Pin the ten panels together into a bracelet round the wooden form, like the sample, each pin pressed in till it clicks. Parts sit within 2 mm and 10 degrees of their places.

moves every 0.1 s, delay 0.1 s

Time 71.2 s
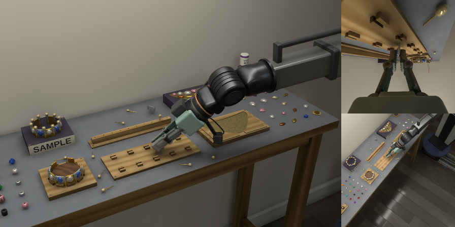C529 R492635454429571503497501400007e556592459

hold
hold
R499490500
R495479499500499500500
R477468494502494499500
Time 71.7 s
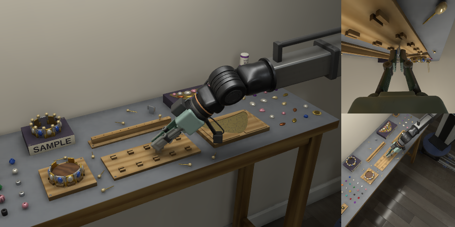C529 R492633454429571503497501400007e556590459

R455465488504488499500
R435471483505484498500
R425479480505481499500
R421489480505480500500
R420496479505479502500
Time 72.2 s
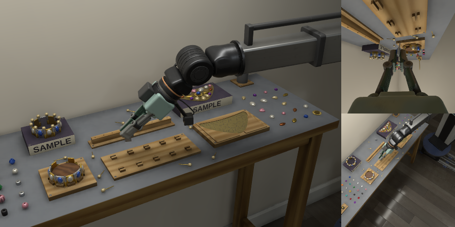C529 R467622447431572492519507402007e530580458

R420504479505479503500
R423511480505480504500
R436519484504484504500
R454523488503488503500
R475518493502493502500
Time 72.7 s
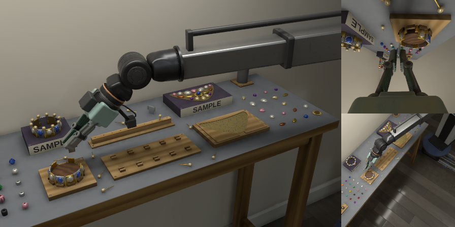C529 R437627439432570479543515411007e500585457

R489510497
hold
hold
hold
R500502500499498500500
R500504499499497499500
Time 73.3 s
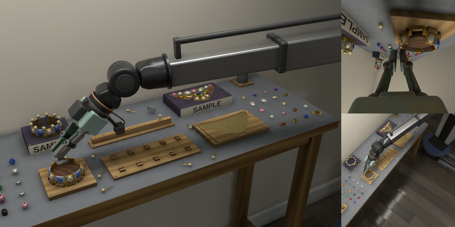C529 R434629438432570477546516412007e497588457

R500507500499497499500
R500508499
R501507499
R501504497
R501502497
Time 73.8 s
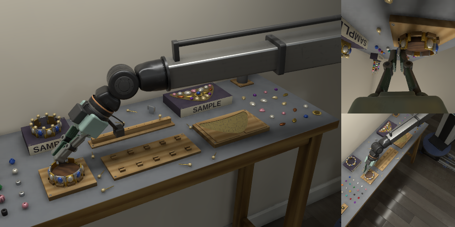C529 R434632438433570475548514414007e497590458

R501501498
R500502500
R500503500
hold
hold
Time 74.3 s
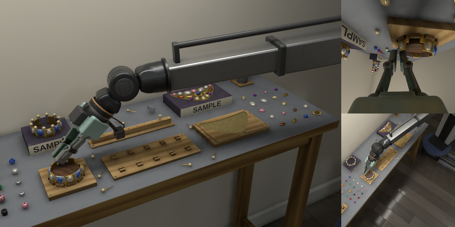C529 R435633438433570475548514414007e497591457

hold
R500500500500500500507
hold
hold
hold
hold
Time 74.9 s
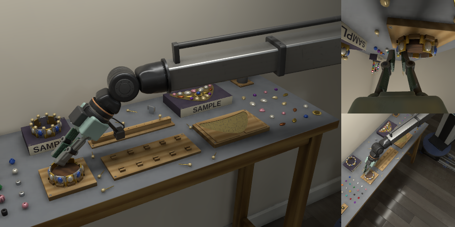C529 R434633438433570475548514414014e497591457

hold
R500492500
R503485504500501499500
R516484521499508497500
R531490541498517495503
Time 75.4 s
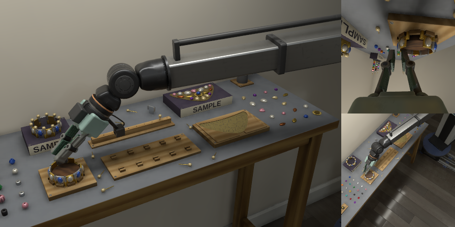C529 R436630439434571476546514412014e498587458

R542496556498523494500
R546499562498526494500
R546501563498527495500
R546502563498528496500
R546503563498529498500
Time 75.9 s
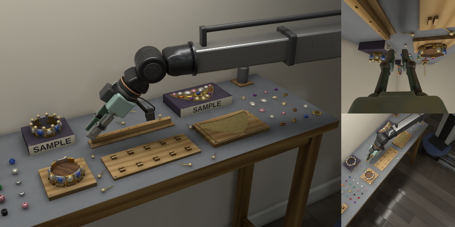C529 R454629464435576497513508401017e516584470

R546504564498529499500
R546504563498529501500
R546504563499529503500
R546505563499529504500
R545505561499528506500
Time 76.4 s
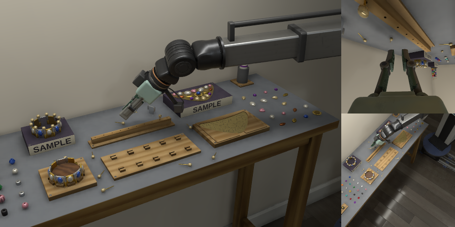C529 R474631491437575522471505404017e534586482

R539506553499525506500
R531506542500520506500
R519505526500512504500
R509503512500506502500
hold
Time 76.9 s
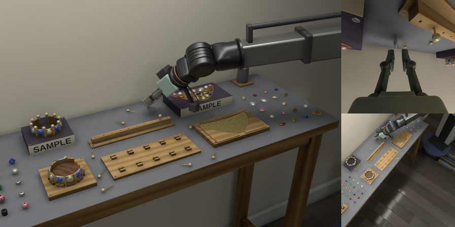C529 R486633507440571538448501415017e545590489

hold
R500500500
hold
R500501500
R500504500500501500500
R500509500
R501513500
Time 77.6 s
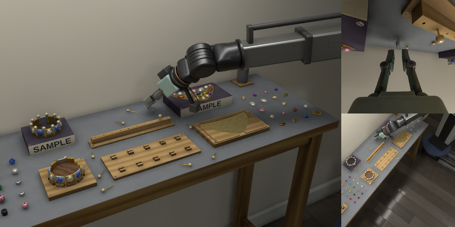C529 R486634508440571538446501416017e545591488

R501513500
hold
hold
hold
R500500500499501500489
hold
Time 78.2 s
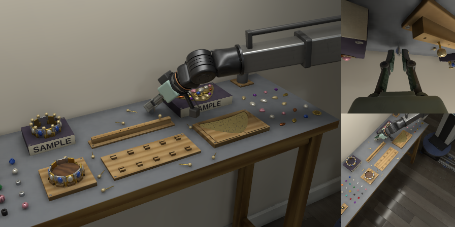C529 R486637508440571539446501416017e545594488

hold
hold
hold
hold
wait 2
R498491497
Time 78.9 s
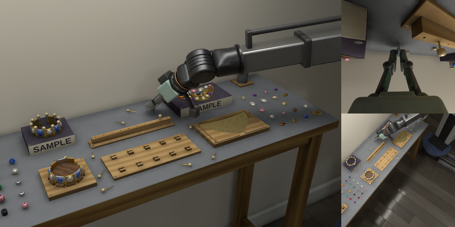C529 R486637508441571538445500416007e545593488

R495483491501500499500
R483479471501502497500
R471482450502503496500
R461486434503505496500
R458490427503505496500
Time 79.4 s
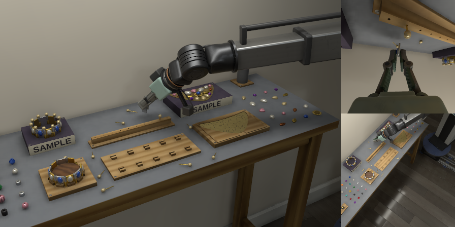C529 R478630494445572541443504418007e534587475

R457492425503506496500
R457493425503506497500
R457495425504506497500
R458497425504506498500
R457499425505507498500
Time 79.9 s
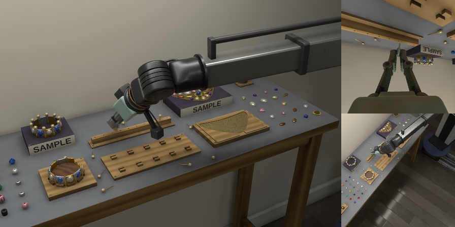C529 R460628462452572550437511423007e511585442

R459501427504507499500
R464504437504506499500
R472506450503504500500
R483505470
hold
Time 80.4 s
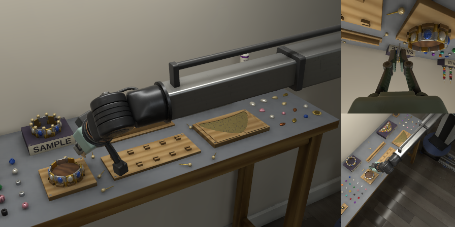C529 R446629438457570557431516430007e493587415

R498501496
R500500500500500500500
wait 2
R500502501499500500500
R499504501
R499507501
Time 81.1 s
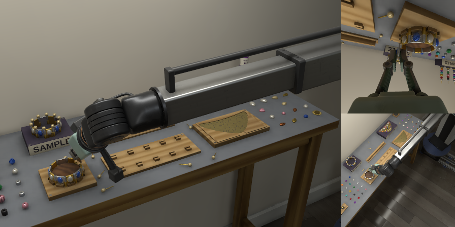C529 R446630437457570557431515430007e493588414

R499508500499500499500
R499507499
R498504498
R498502498
hold
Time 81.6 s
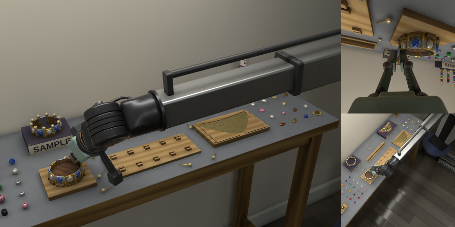C529 R445632436458571557431515429007e492590414

R499502499
R500503500
hold
hold
hold
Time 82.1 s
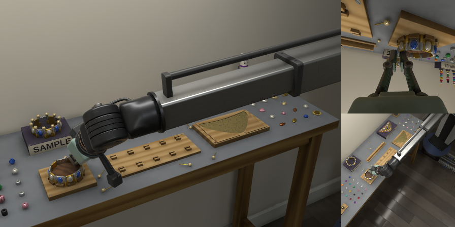C529 R445633436458571557431515429007e492591414

R500500500500500500506
hold
hold
hold
hold
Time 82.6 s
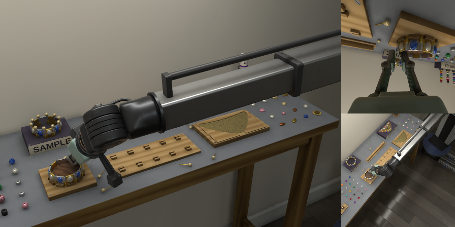C529 R445633436458571557431515429013e492591414

hold
hold
hold
hold
R500493500
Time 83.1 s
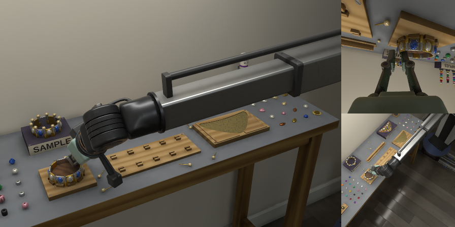C529 R445633436458571557431515429013e492591414

R503486500499499499500
R523483502496498493500
R547487504492495486500
R565494505488493481500
R573500505486491479504
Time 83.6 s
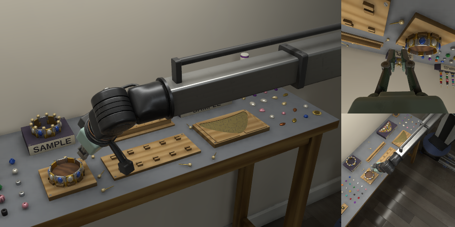C529 R457628437465580549436518425013e500582419

R575504505485490479500
R575507505484489480500
R575508505483488481500
R575510505482488482500
R575512505481487483500
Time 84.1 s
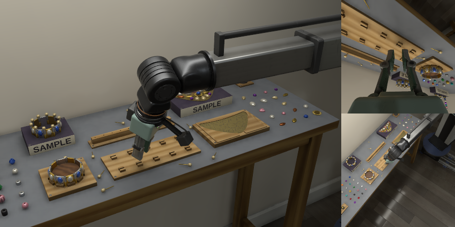C529 R488631439484596524454515412017e521576434

R573513505481486484500
R562515505483487487500
R548515504487490490500
R529511502492494494500
R514506500
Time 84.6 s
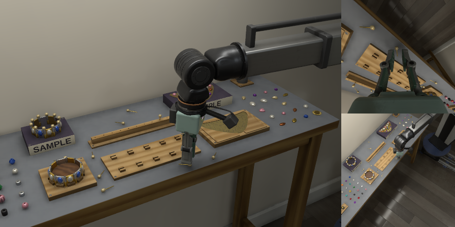C529 R513636441499600501471501404017e537578448

hold
hold
hold
R500503501
R500507501
R500511500
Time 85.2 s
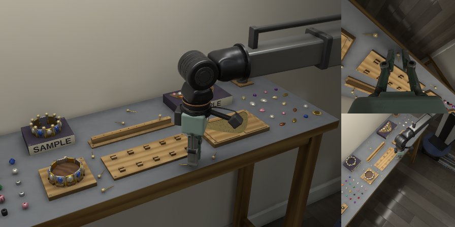C529 R514638441500600500472500404017e538580449

R500513500
R500510500
R500506500
hold
hold
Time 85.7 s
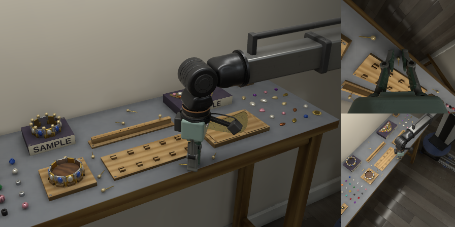C529 R514641441500600500472500404017e538583449

R500501500500500500483
hold
hold
hold
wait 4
R498491499499500500500
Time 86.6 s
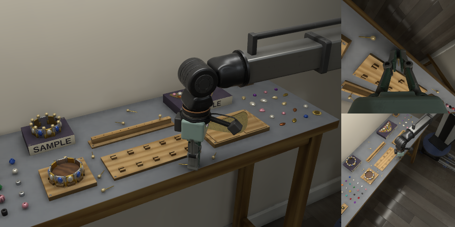C529 R514641441500600500472500404007e538583449

R493483496495503500500
R478477488484510501500
R461477480473518502500
R449481476465524502500
R444484474462527501500
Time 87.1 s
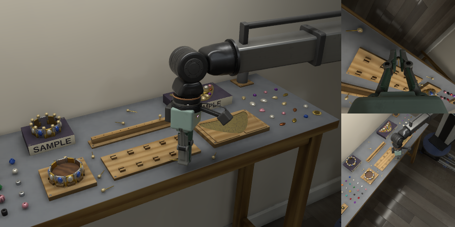C529 R503634436496597476457477413007e530577456

R443486476461529500500
R443487478462530498500
R443489482462530496500
R443489485463531494500
R442491489463531492500
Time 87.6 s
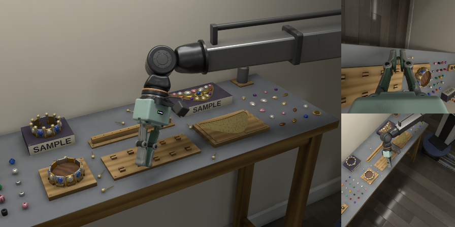C529 R480628427479572434427444461007e516585469

R442492491463532491500
R443493495464531490500
R444494497464531488500
R444494500465531487500
R444495503465530486500
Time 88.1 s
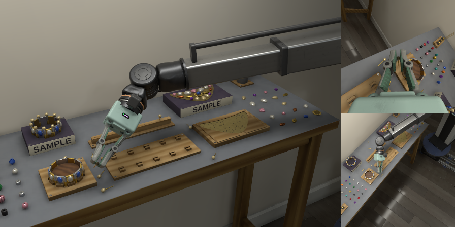C529 R456625424454538420416453526007e506600473

R445496506465530485500
R447497508465529484500
R454501508470525486500
R464503507476520489500
R478503505485512493500
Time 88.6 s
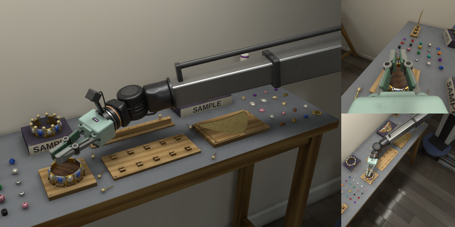C529 R435624427430515430429493570007e499611470

hold
hold
hold
hold
R500501499500500499500
R499502499
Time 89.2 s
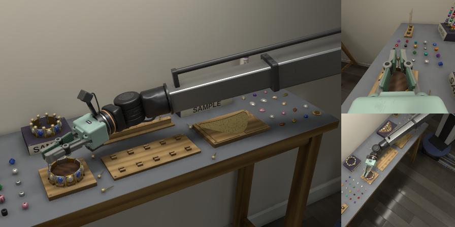C529 R432624427427513433432500574007e498612470

R499505499
R500508500
R500511500
R500512500
R500514500
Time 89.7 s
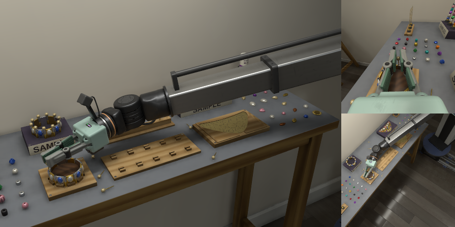C529 R432628427427513433432500574007e498615469

R500516500
R500518500
R500519500
R500515500
R500512500
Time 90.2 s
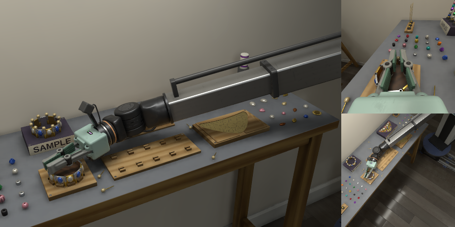C529 R432632427427511433432500574007e498620469

hold
hold
R499505500502500498500
R499502500502500498510
R499501500502500498507
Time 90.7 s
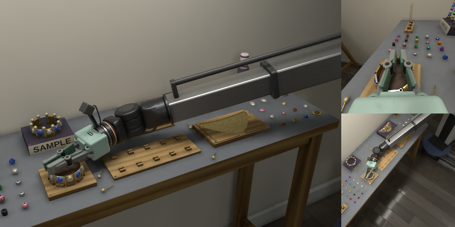C529 R432632427427512433432501574007e498620469

hold
R500501500
hold
hold
R500501499500500500500
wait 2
R500501500
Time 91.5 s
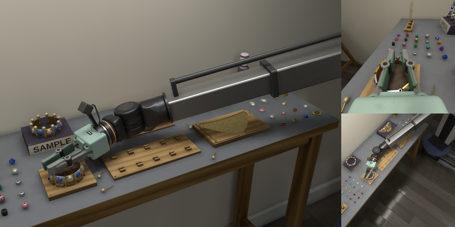C529 R432632427427513433433501574014e498619469

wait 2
R501488508503500494500
R501479517507501488500
R502480530511506482500
R503491538514511478500
R502507544515516477503
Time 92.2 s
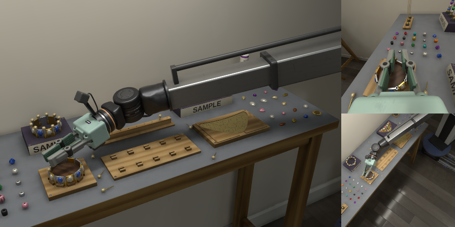C529 R433627433428529437435504576014e498604473

R502521546516522480500
R502530544515525484500
R502525530511520491500
R501514516
hold
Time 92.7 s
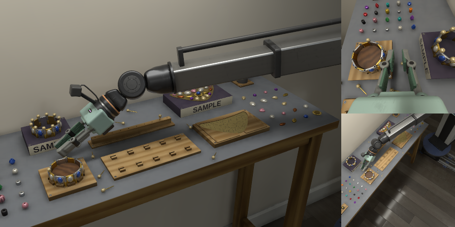C529 R434635450425556466460501591017e501600472

hold
hold
hold
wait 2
R500504500500500499500
R500507500
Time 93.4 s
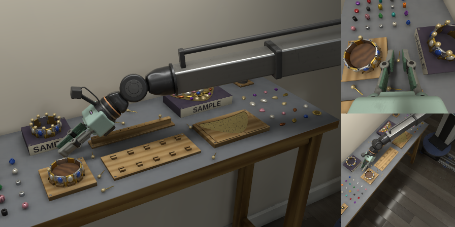C529 R434636450424557468461500592017e501600472

R499512500
R499513500
R500511500
hold
hold
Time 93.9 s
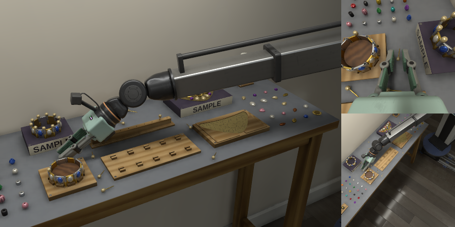C529 R434640450425558468462500592017e501604472

R500501500
R500501500500500499491
R500501500500500499491
R500501500500500500491
R500501500500500500491
hold
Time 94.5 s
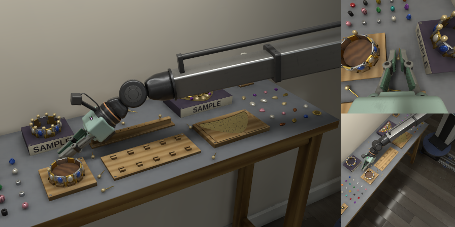C529 R434640450425558469462500592008e501604472

hold
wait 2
R500492499502499500500
R500484499505496500500
R501479497515489501500
R503481496525481502500
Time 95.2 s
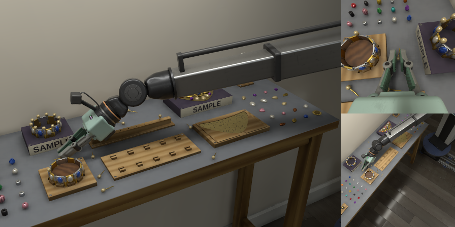C529 R434638450426559469459497591008e500599472

R503485494533474502500
R504488493536471502500
R504489493537470502500
R504490493537470502500
R504491493536469501500
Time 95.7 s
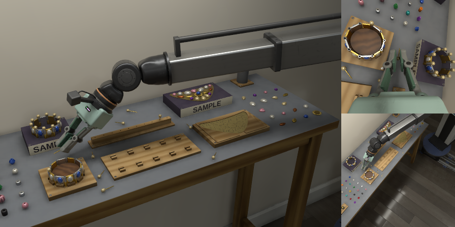C529 R435632448435571473431458558007e497588466

R503491493536469500500
R504492493536468499500
R504493492536468498500
R504493492535468498500
R504493492535468497500
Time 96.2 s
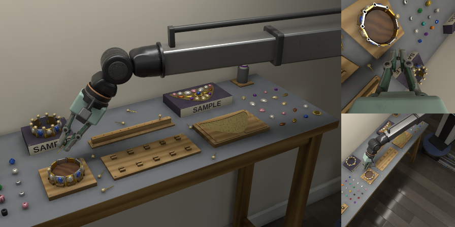C529 R437628444445582486418444494007e492580456

R504494492534468495500
R504495491534468494500
R504495492534468493500
R504496492534467492500
R504496491534467490500
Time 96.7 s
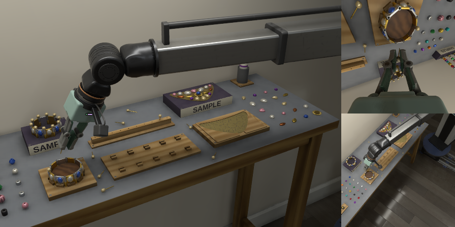C529 R439626441453588505432468434007e489575443

R504498491533469489500
R504501493529473490500
R504504494523479491500
R502504497514487494500
R501502498
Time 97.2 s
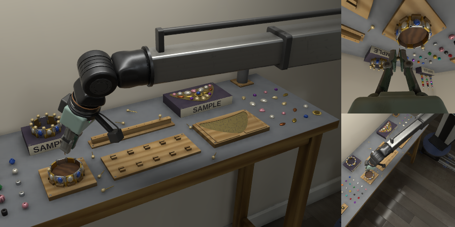C529 R440626438460588525464510407007e487575431

R500500499502498499500
hold
hold
R500501499
R500502499
R500505499
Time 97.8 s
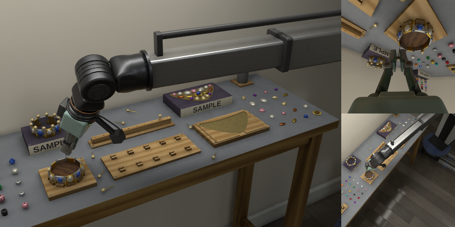C529 R440626438460588527467514407007e487576430

R500508500
R500512500
R500513500
R500510500
R500506500
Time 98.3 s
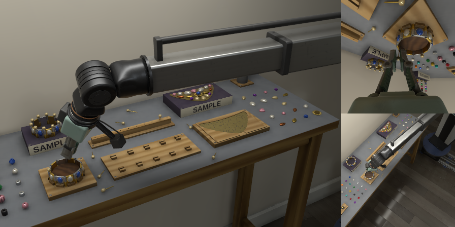C529 R440630438460588527467514407007e487579430

hold
hold
hold
R500501500500500500510
R500501500500500500507
hold
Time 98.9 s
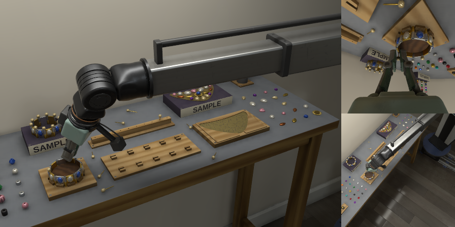C529 R440631438460588527467514407009e487580430

hold
R500496500
R500491500
R500486500
R500483500
